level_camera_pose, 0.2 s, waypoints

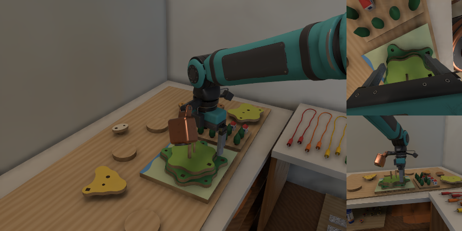R 85 480 693, 0 100 0, 75 0 -66, 105. Camera 503, 0 49 87, 100 1 0
R521620423500600500575500434105

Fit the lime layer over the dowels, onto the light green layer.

R523614426500600500574500433105
